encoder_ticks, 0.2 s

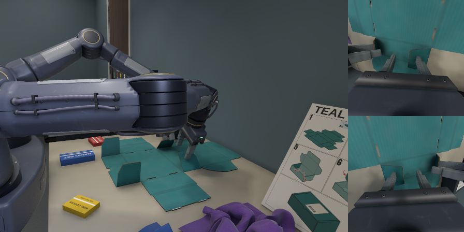R joints 22 77 65 65 -63 70 36, 606 -48 60, 0 42 -91, 0 91 42, 56. L joints 3 60 12 66 -7 55 7, 607 73 62, 0 -42 -91, 0 91 -42, 56. Torso joints 510. Base. Camera 216 -674 350, 47 85 -23, 88 -47 4
2297,2930,2783,2793,1328,2847,2455,56,2080,2731,2190,2794,1964,2674,2133,56,510,0,0,2048

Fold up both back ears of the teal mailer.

2295,2955,2775,2790,1312,2828,2457,56,2078,2758,2188,2791,1962,2650,2132,56,511,0,0,2048
